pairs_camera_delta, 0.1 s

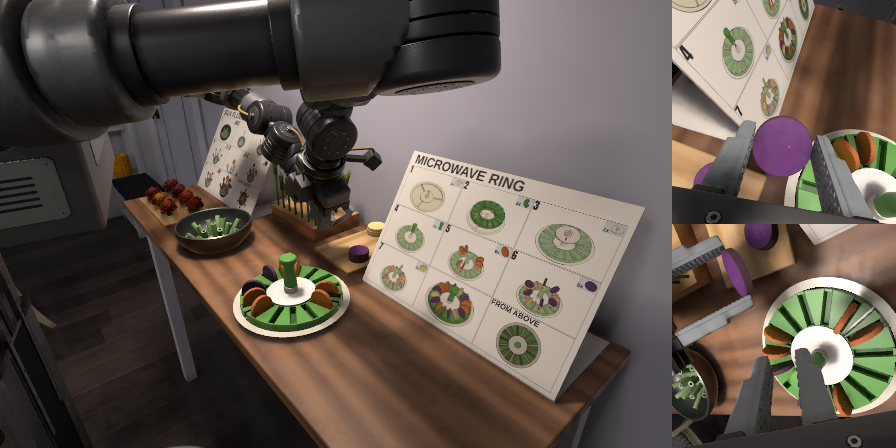R -31 -11 748, -8 62 78, 48 71 -52, 20. L 7 -21 844, 61 75 -23, -70 39 -60, 46. Base. Camera 497, -4 -90 -43

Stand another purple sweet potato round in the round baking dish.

R: position x=+29 y=-11 z=-1 rotation rx=+6.5 ry=-4.3 rz=-3.2 | L: position x=+1 y=-1 z=-23 rotation rx=-7.2 ry=+0.3 rz=-5.8 grip=-1 | base forward=+0 left=+0 turn_left=+0.0
